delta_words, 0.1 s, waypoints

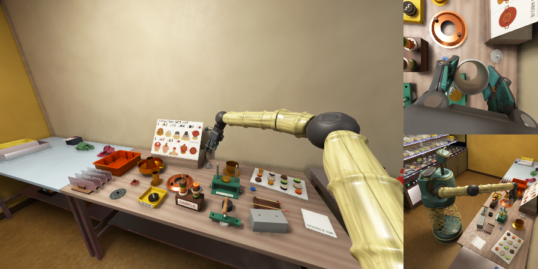R 61 386 831, -27 94 20, 56 -1 83, 59. Base. Camera 1451, 0 32 95, 100 0 0

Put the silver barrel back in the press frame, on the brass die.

R right 16 up 14 near 19 cw 1 close 9 B500500501
